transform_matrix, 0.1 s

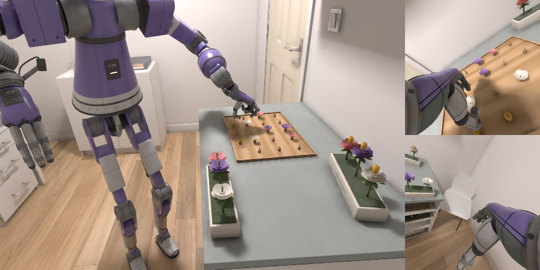R 379 -302 273, 0 0 -100, 100 0 0, 96, tips 15 -12 123, 21 106 124, 4 106 125, -13 107 122. L 270 467 58, 0 -1 -100, -50 -87 0, 27, tips 16 -18 107, 16 -75 108, 6 -44 74, -10 -40 66. Base. Camera 994 -301 542, -72 52 -47, 61 79 -6
right matrix: 0.000 1.000 0.000 0.379 1.000 0.000 0.001 -0.302 0.001 0.000 -1.000 0.273; gripper: 0.096; thumb: 0.015 -0.012 0.123; index: 0.021 0.106 0.124; middle: 0.004 0.106 0.125; ring: -0.013 0.107 0.122
left matrix: 0.867 -0.499 0.000 0.270 -0.499 -0.867 -0.005 0.467 0.002 0.005 -1.000 0.058; gripper: 0.027; thumb: 0.016 -0.018 0.107; index: 0.016 -0.075 0.108; middle: 0.006 -0.044 0.074; ring: -0.010 -0.040 0.066
base: 0.000 0.000 0.000

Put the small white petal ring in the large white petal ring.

right matrix: 0.001 1.000 0.000 0.379 1.000 -0.001 0.000 -0.302 0.000 0.000 -1.000 0.273
left matrix: 0.910 -0.414 0.004 0.257 -0.414 -0.910 0.002 0.488 0.003 -0.004 -1.000 0.048; index: 0.016 -0.076 0.108; middle: 0.005 -0.044 0.074
